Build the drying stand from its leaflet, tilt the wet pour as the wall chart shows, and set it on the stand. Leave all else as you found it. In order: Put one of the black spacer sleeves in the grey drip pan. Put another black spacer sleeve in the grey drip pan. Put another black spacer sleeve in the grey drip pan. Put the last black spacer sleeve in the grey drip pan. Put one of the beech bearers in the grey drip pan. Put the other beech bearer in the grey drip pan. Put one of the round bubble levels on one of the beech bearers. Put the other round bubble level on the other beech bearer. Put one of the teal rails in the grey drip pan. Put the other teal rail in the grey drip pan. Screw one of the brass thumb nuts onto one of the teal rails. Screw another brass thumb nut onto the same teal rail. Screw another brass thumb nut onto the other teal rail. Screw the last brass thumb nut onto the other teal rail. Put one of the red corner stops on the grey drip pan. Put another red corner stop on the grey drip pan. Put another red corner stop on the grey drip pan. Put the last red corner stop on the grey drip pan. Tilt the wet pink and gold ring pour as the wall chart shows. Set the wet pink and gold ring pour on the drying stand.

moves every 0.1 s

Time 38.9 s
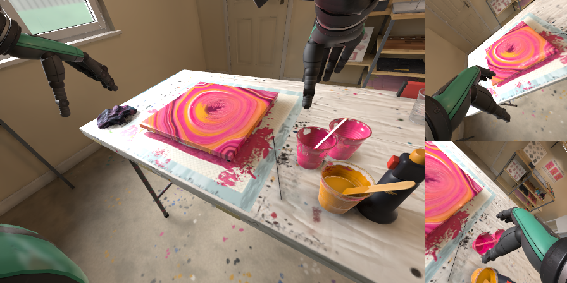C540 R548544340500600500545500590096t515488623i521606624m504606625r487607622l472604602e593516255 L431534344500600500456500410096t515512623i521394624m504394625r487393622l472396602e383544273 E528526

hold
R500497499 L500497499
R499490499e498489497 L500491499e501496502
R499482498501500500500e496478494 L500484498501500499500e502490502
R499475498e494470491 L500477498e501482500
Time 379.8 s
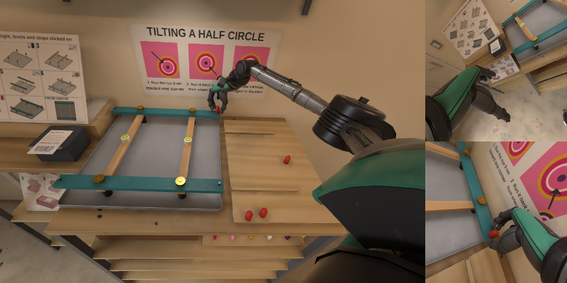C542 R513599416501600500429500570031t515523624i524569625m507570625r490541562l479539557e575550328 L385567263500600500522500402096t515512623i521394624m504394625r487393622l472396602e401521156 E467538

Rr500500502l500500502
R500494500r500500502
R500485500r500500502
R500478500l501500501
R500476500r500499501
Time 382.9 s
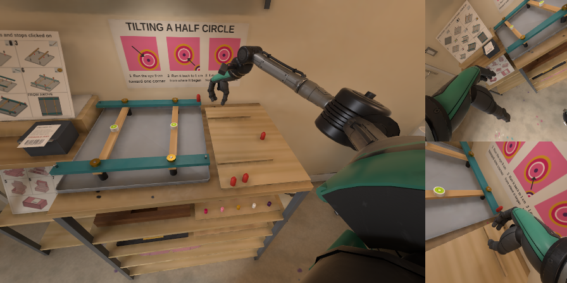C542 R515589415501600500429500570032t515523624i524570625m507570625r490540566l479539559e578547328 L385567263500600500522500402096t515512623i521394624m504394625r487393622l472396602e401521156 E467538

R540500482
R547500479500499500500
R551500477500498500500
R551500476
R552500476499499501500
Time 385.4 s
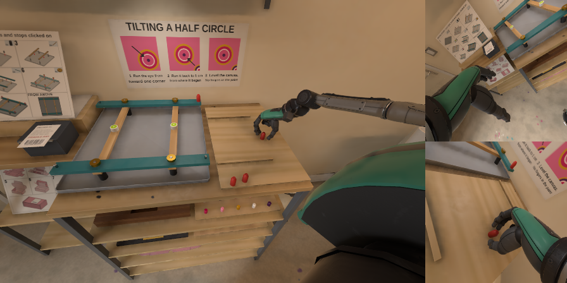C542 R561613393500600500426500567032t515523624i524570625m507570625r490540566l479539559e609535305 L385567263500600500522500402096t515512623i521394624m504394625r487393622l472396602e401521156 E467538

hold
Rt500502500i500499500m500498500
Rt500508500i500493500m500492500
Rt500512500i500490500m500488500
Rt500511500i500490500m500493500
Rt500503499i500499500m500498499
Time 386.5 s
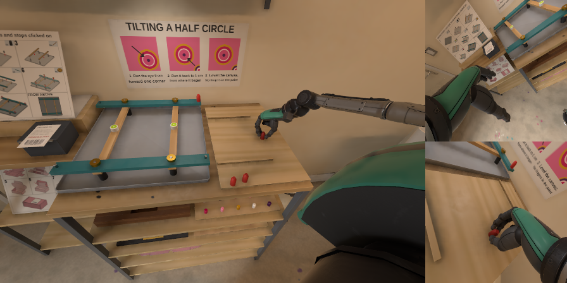C542 R561614393500600500426500567012t516534624i523561625m506561625r490540562l479539556e609535305 L385567263500600500522500402096t515512623i521394624m504394625r487393622l472396602e401521156 E467538

Rt500505499i500497499m500496499r500500497l500500498
R500497500r500501497l500500498
R500486500t499505499l500500498
R500472500m500496499r500501498l500501498
R500458499t499506498r500501498
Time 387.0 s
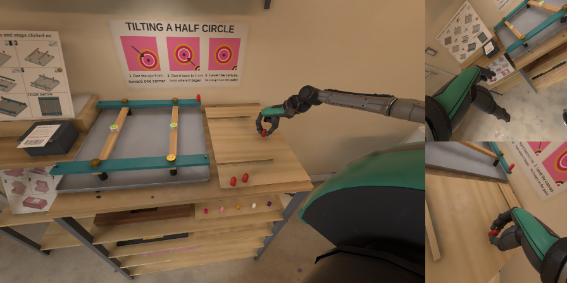C542 R561608393500600500426500567012t515534624i524560625m506561625r490541558l478540553e610533304 L385567263500600500522500402096t515512623i521394624m504394625r487393622l472396602e401521156 E467538

R497450498m500495498l500501499
R486451495500499500500r500501499l500501499
R472460490r500501499
R460476486500499500500t500507498i499497499
R451491483t500508498m499494498
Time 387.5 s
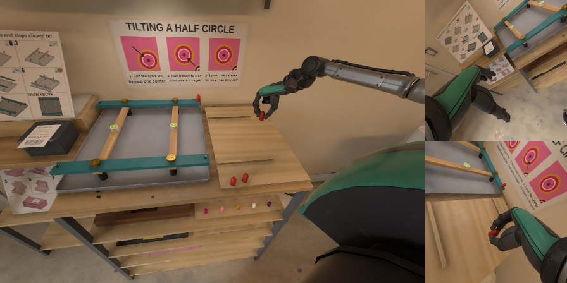C542 R551587389501600501425500567012t515534624i524560625m507560625r490542556l478541552e611529302 L385567263500600500522500402096t515512623i521394624m504394625r487393622l472396602e401521156 E467538

R447499482t500509498
R447500482500499501500i500496499r499501499
R447500482
R447500482500499501500t500508498i500497500
R447500482500499500500t500506498i499498500m500495498e482518520
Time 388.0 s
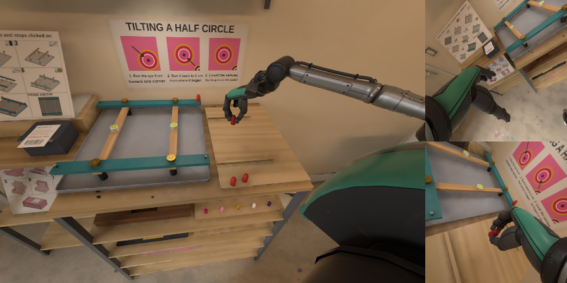C542 R523587380500600501425499566011t515534624i524559625m506560625r489543556l478541551e606537309 L385567263500600500522500402096t515512623i521394624m504394625r487393622l472396602e401521156 E467538

R447499482500499500500e478518521
R447499482500499500500
R448501481500499500500
R447500482
R447500482500499500500
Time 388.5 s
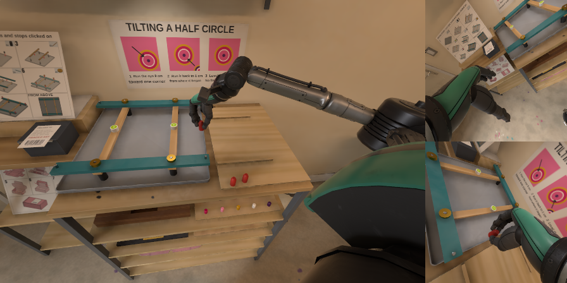C542 R498587371500600501423500564011t515534624i523560625m506560625r489543556l478541551e592547320 L384567263500600500522500402096t515512623i521394624m504394625r487393622l472396602e401521156 E467538

R448500482
R448500482500499500500e460513517
R447499481e457510516
R447499482501499501500e455509513
R447500482e453507510
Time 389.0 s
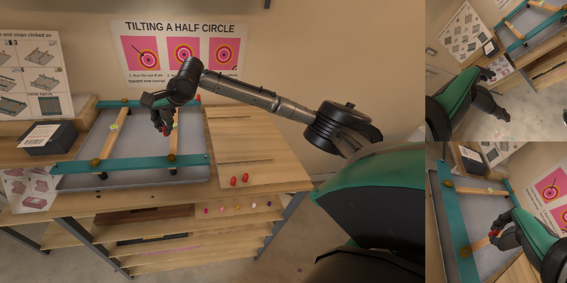C542 R468586361500600500422500563011t515534624i523560625m506560625r489543556l478541551e569554329 L385566263500600500522500402096t515512623i521394624m504394625r487393622l472396602e401521156 E467538

R448500482500499500500e452506507
R448500481500499500500t500508498i500497499e450505504
R448499482t500507498e450503500
R447499482501499501500t500508498e450500497
R447500481t500509497m500494497e450498494
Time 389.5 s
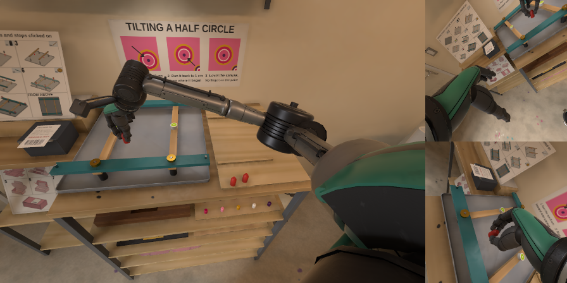C542 R440586351500600500421500562011t515534624i524559625m506560625r489543556l478541551e543556331 L384567263500600500522500402096t515512623i521394624m504394625r487393622l472396602e401521156 E467538

R448501481i499497498
R448499482500499501500t500510497i499496498m500493497
R448500482i499496499
R448500482
R451501483
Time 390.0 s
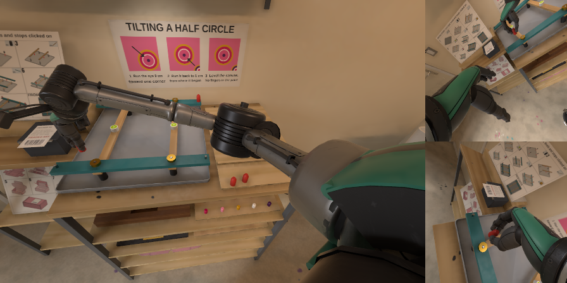C542 R412587341500600500421500561011t515534624i523559625m506560625r489543556l478541551e516553323 L385567263500600500522500402096t515512623i521394624m504394625r487393622l472396602e401521156 E467538

R455502485501499501500e459486477
R465508488e468487480
R475512492e477490484
R487515497e489494492
R496515500e497497499
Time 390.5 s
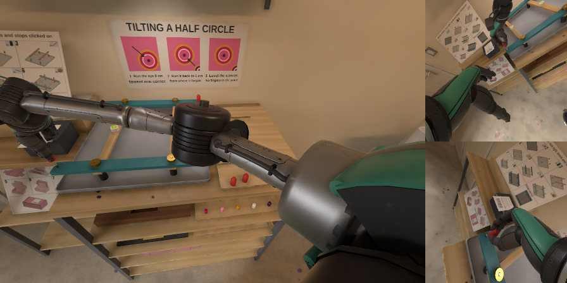C542 R396591336500600501420500560011t515534624i523559625m506560625r489543556l478541551e501548313 L385567263500600500522500402096t515512623i521394624m504394625r487393622l472396602e401521156 E467538

R501509501
R501503501t499506498i500498499m500495498
hold
hold
hold
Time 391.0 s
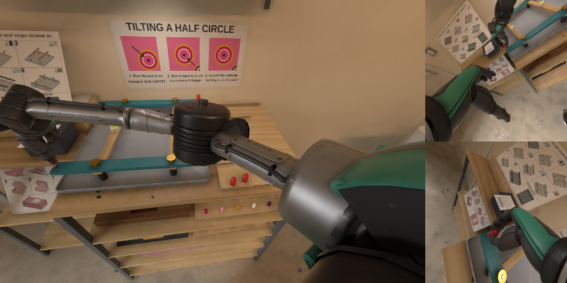C542 R396594336499600501420499560011t515533624i524559624m506560625r489543556l478541551e501547314 L385567263500600500522500402096t515512623i521394624m504394625r487393622l472396602e401521156 E467538

R500501500
R500504499
R500505499
R499504500
hold
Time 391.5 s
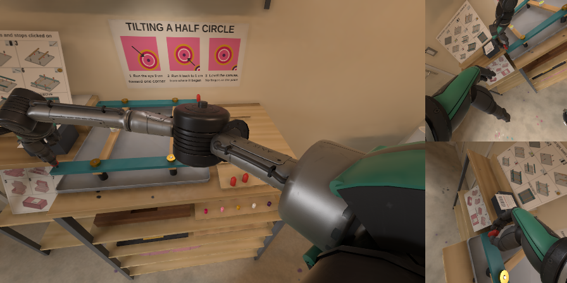C542 R395595336499600501420499560011t515533624i524559624m506560625r489543556l478541551e501548313 L385567263500600500522500402096t515512623i521394624m504394625r487393622l472396602e401521156 E467538

R500501500
R500501499
R500501499
R501501499
R502501500
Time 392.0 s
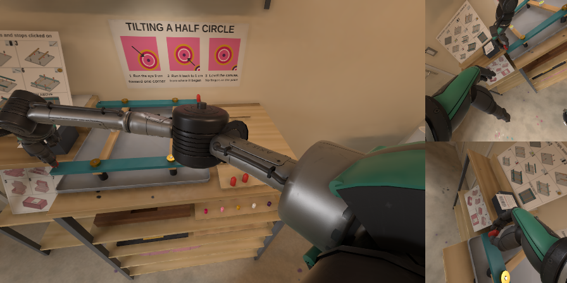C542 R395596335499600501420499560011t515533624i524559624m506560625r489543556l478541551e501549313 L385567263500600500522500402096t515512623i521394624m504394625r487393622l472396602e401521156 E467538

R502501501
R501501501
R500501501
R500501500
R500501500
